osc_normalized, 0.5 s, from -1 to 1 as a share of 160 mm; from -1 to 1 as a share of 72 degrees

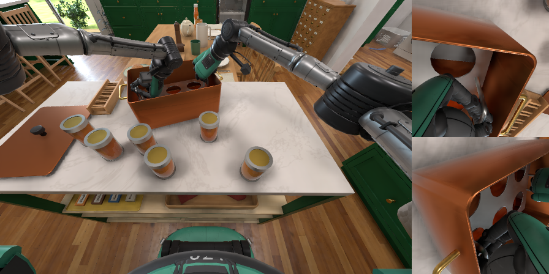R 711 1 112, 74 4 -67, -42 81 -41, 0, tips 15 43 123, 23 48 124, 4 48 123, -10 43 56, -22 41 51. L 617 270 117, 32 93 -18, 6 17 98, 0, tips 16 -37 124, 23 -47 125, 8 -51 124, -10 -43 56, -22 -42 51. Base. Head 0 43. Camera 149 0 417, 61 0 -79, 0 -100 0

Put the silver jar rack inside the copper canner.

[-0.010, 0.020, 0.017, 0.000, 0.000, 0.000, 0.84, -0.014, -0.098, 0.014, 0.012, 0.087, 0.012, 0.002, 0.079, 0.014, 0.001, -0.008, 0.011, 0.001, -0.009, 0.012, 0.000, 0.000, 0.000, 0.000, 0.000, 0.000, 0.72, -0.003, 0.090, 0.010, 0.000, -0.092, 0.005, 0.001, -0.082, 0.010, 0.002, 0.004, 0.010, -0.003, 0.001, 0.013, 0.000, 0.000, 0.000, 0.000, 0.000]
